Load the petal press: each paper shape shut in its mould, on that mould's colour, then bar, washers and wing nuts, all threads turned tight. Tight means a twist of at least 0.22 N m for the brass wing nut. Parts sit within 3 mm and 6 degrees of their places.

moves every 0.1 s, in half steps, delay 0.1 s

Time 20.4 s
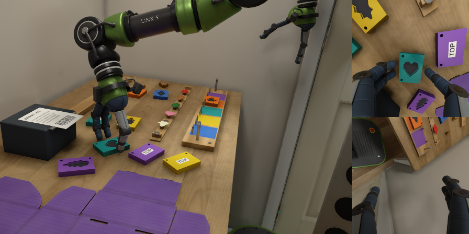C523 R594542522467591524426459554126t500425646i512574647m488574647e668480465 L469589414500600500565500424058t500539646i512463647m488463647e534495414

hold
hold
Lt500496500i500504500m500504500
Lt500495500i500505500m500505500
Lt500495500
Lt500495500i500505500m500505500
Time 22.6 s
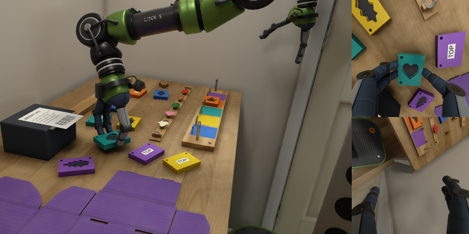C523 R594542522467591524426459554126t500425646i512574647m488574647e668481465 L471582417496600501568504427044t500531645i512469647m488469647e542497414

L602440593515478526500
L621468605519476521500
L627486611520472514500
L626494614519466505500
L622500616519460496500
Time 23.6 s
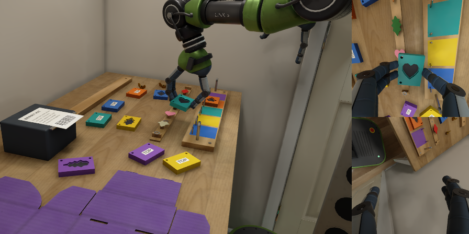C523 R595542522467591524426459554126t500425646i512574647m488574647e668481465 L516574462487599509593516466044t500531645i512469647m488469647e566498403

L600508613487476475500
L581514585488482479500
L561518552489488486500
L539520523
L520518507
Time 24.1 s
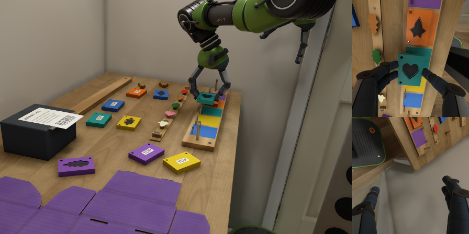C523 R594542522467591524426459554126t500425646i512574647m488574647e668480465 L532577478499600500597501477044t500531645i512469647m488469647e559498411

L507514500
L502508499501500497500
L500504500
hold
hold
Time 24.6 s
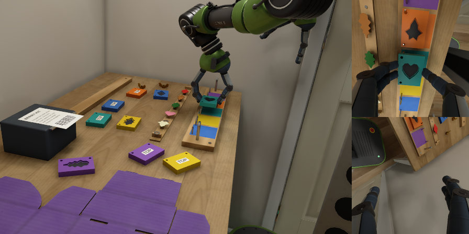C523 R594542522467591524426459554126t500425646i512574647m488574647e668480465 L532579478500600500597500477044t500531645i512469647m488469647e558498412

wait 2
L503500501501500502500
L502502503500500504500
hold
L501504502
L502506499
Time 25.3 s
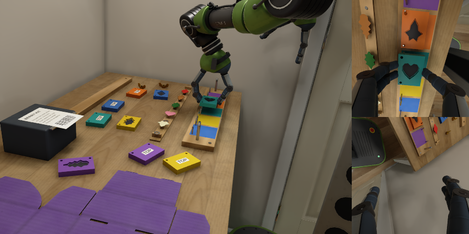C523 R595542522467591524426459554126t500425646i512574647m488574647e668480465 L533580479499600500597501477044t500531645i512469647m488469647e558498412

L502508499
L502510499501500502500
L500512500
L500514500
L500514500
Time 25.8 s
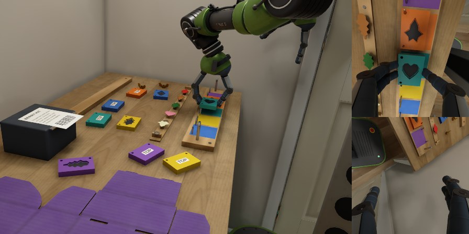C523 R594542522467591524426459554126t500425646i512574647m488574647e668480465 L533582479498600500597502477044t500531645i512469647m488469647e558498412

L500514500
L500514500
L500514500
L502514499
L500512500
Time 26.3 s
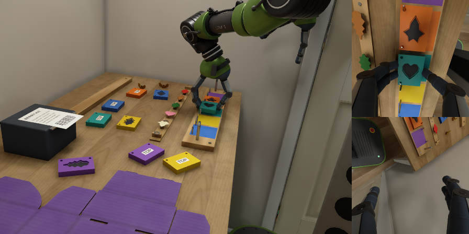C523 R594542522467591524426459554126t500425646i512574647m488574647e668480465 L533585479498600500597502477044t500531645i512469647m488469647e557498413

hold
hold
L501500497
hold
hold
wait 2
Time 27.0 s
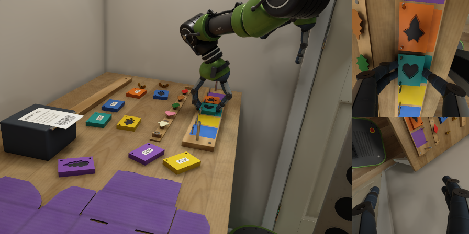C523 R595542522467591524426459554126t500425646i512574647m488574647e668481465 L533586479498600500597502478044t500531645i512469647m488469647e557498413

hold
Lt500491498i500508498m500508498
Lt500499500i500501500m500501500
Lt500501500i500499500m500499500
Lt500503500i500498500m500498500
Lt500504500i500497500m500497500
Lt500506500i500495500m500495500
Lt500506501
L500498500t500506501
Lt500505501
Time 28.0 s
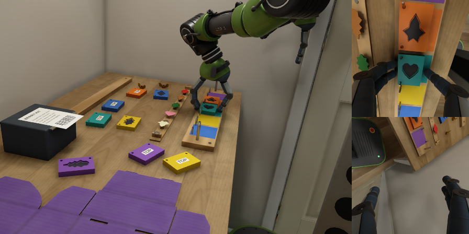C523 R595542522467591524426459554126t500425646i512574647m488574647e668480465 L533586479498600500597502477057t500538645i512463647m488463647e557498413

hold
Lt500503500
hold
L502494499t500501500
L502482499t500498500
L489464486500492500500t500498500i500499500m500499500
L464444459500478500500
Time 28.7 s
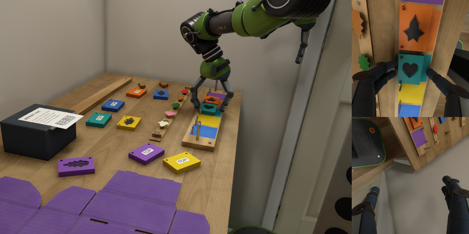C523 R594542522467591524426459554126t500425646i512574647m488574647e668480465 L533583478498600501598502478061t500541646i512462647m488463647e558498412

L437440426500460500500
L415456397500446500500
L403476381502434499500
L397492375502424499500
L395498374500418500500
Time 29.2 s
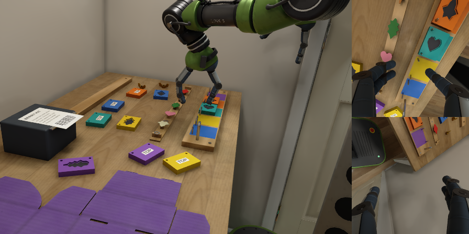C523 R595542522467591524426459554126t500425646i512574647m488574647e668480465 L516575459499600501599501515061t500540646i512462647m488462647e566498405

L395500374500412500500
L396500376498410501500
L397500378498408501500
L398500379497408499500
L399500377499408498500
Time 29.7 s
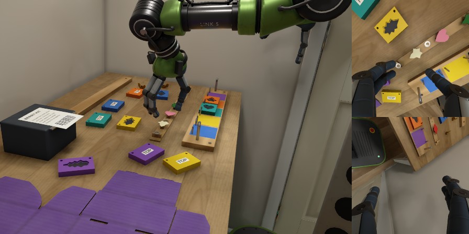C523 R595542522467591524426459554126t500425646i512574647m488574647e668480465 L496575434499600501571500570061t500540646i512462647m488462647e566498409

L396500376500408500500
L395502374498408501500
L392500373498412501500
L392500373497416499500
L396504376497424499500
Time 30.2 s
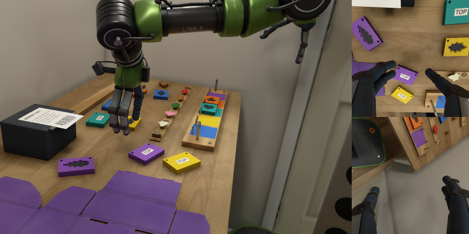C523 R594542522467591524426459554126t500425646i512574647m488574647e668480465 L474575409500600501517499599061t500540646i512462647m488462647e553498409

L402514382498434501500
L416524399498448501500
L441532428498464501500
L467532459498478501500
L485528483
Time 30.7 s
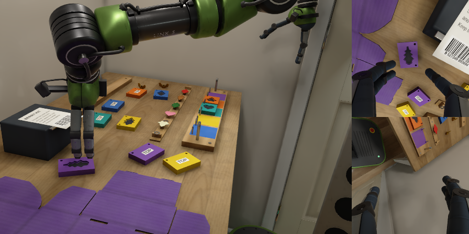C523 R594542522467591524426459554126t500425646i512574647m488574647e668480465 L459580390501600500481500598061t500540646i512462647m488462647e538496402

L497518495
L500510500
L503506501
hold
hold
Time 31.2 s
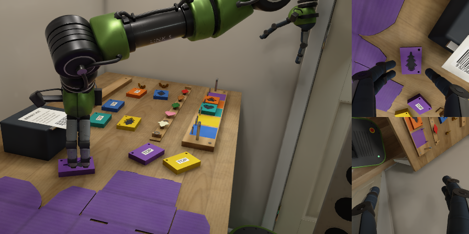C523 R594542522467591524426459554126t500425646i512574647m488574647e668480465 L458583390500600500479500598061t500540646i512462647m488462647e537495401

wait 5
L501498502
hold
hold
L501510502
L502522503
L502530503
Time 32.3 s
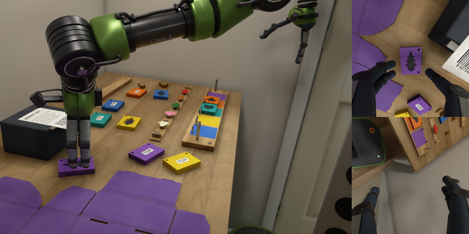C523 R594542522467591524426459554126t500425646i512574647m488574647e668480465 L458584390500600500480500598061t500540646i512462647m488462647e536495401

L501530502
L500524500
L500518500
hold
hold
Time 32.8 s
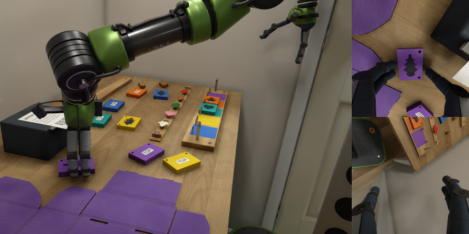C523 R594542522467591524426459554126t500425646i512574647m488574647e668480465 L458589390500600500480500598061t500540646i512462647m488462647e533494400

hold
L501500502t500496500i500504500m500504500
Lt500495500i500505500m500505500
Lt500495500i500505500m500505500
Lt500495500i500505500m500505500
Lt500495500i500505500m500505500
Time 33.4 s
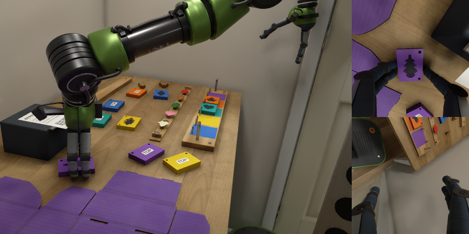C523 R594542522467591524426459554126t500425646i512574647m488574647e668480465 L458590390500600500480500598053t500535646i512466647m488466647e533494400

Lt500495500i500505500m500505500
Lt500500499i500501500m500505500
Lt500501500m500505500
Lt500495499i500504499m500503499
Lt500487497i500508498m500506498
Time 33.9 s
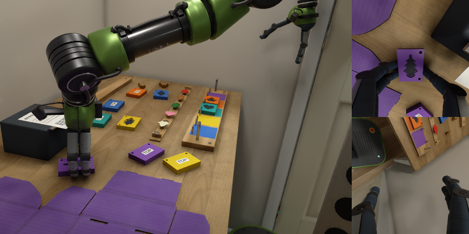C523 R594542522467591524426459554126t500425646i512574647m488574647e668480465 L458590390500600500480500598048t500535645i512467647m488470647e533494400

Lt500481495i500513497m500511497
Li500513497m500512497
Lt500484496i500514497m500513497
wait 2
L502486499
L502472499
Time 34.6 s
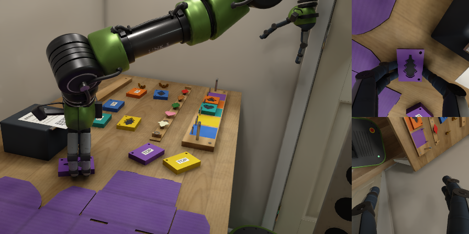C523 R594542522467591524426459554126t500425646i512574647m488574647e668481465 L458590390500600500480500598045t500531645i512468646m488470646e534494401

L502448499
L503430501
L501418502
L503414505500504500500
L501414525496524505500
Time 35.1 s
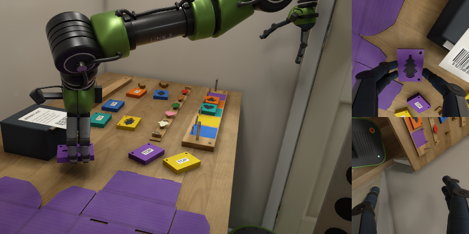C523 R594542522467591524426459554126t500425646i512574647m488574647e668481465 L458578390500600500480500598045t500531645i512468646m488470646e539496403

L505418548492548510500
L528438574488570512500
L554460591487584510500
L577484598486590508500
L584496599487592505500
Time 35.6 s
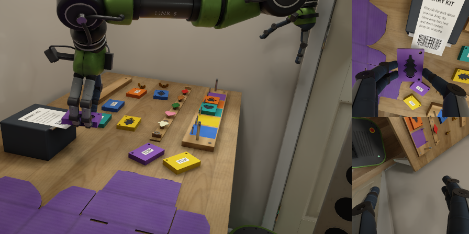C523 R594542522467591524426459554126t500425646i512574647m488574647e668481465 L462565402492600495518507598045t500531645i512468646m488470646e548498408

L583502593488590507500
L576502588488590507500
L568502583490590511500
L563502581490590511500
L556502578491590512500
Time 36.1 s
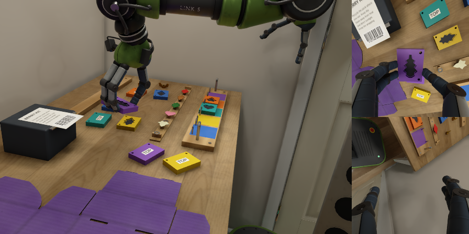C523 R594542522467591524426459554126t500425646i512574647m488574647e668481465 L478565421482598493573518566045t500531645i512468646m488470646e562498410

L552502576491592512500
L548500574494592513500
L547500572496592512500
L546500570494590510500
L545500571494590510500
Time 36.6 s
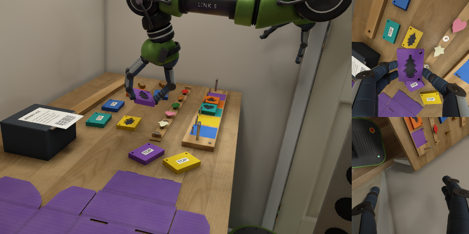C523 R594542522467591524426459554126t500425646i512574647m488574647e668481465 L488566436471596503596528508045t500531645i512468646m488470646e569498407

L544500569493590509500
L545500568493592509500
L546498566492592507500
L546498566493592504500
L548498565493592504500
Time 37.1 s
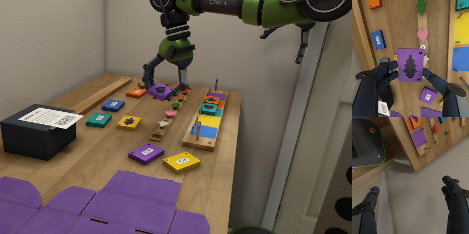C523 R594542522467591524426459554126t500425646i512574647m488574647e668480465 L497566451472594517579533448045t500531645i512468646m488470646e569498403

L548500565492592502500
L548500565490592503500
L548498565489592502500
L549498566489590502500
L551498565489590502500
